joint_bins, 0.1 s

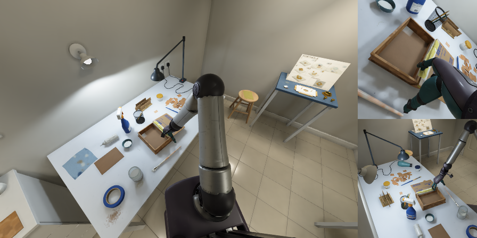R joints 6 48 16 110 -133 -1 102, 504 104 77, -16 -11 -98, 82 55 -19, 96, tips 15 -13 123, 24 105 124, 7 105 125, -10 40 66, -22 39 59. Torso joints 726. Base. Camera 18 138 849, 64 -14 -76, -21 -98 0

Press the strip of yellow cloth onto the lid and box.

124 123 123 129 129 124 130 255 128 128 128 128 128 128 128 128 128 128 128 128 128 128 128 128 128 128 128
